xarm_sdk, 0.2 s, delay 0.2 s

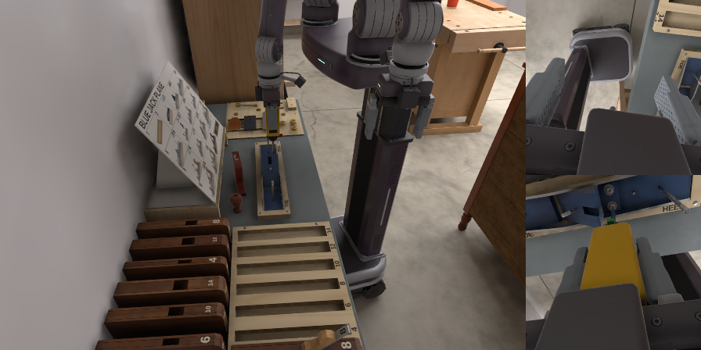R 312 90 191, -1 0 -100, -21 -98 0, 46. L 131 444 322, 0 -1 -100, 96 -28 1, 94. Base. Camera 543 998 716, -16 -77 -62, -97 24 -5
right.set_servo_cartesian([312.0, 90.2, 190.8, -180.0, 0.6, -11.8])
right.set_gripper_position(418)
left.set_servo_cartesian([131.3, 444.3, 322.3, 179.7, 0.6, 73.9])
left.set_gripper_position(850)
base.move(0.0, 0.0, 0.0)

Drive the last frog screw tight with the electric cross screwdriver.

right.set_servo_cartesian([311.7, 89.8, 189.7, -180.0, 0.6, -11.8])
right.set_gripper_position(328)
base.move(0.0, -0.1, 0.0)
